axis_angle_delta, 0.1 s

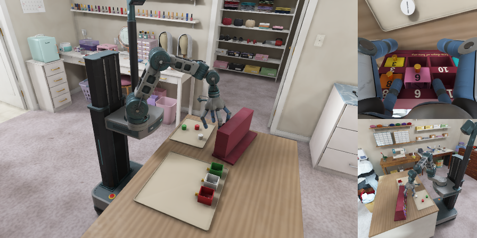R 542 70 130, 24 -6 -97, 82 55 17, 99, tips 0 -59 157, 59 0 157, 0 59 157, -59 0 158. Base. Camera 765 -961 744, -35 79 -50, 90 43 5

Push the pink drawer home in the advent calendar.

position: -0.3 0.1 0.0; gripper: 10.0; thumb: 0.0 0.0 0.0; index: 0.0 0.0 0.0; middle: 0.0 0.0 0.0; ring: 0.0 0.0 0.0
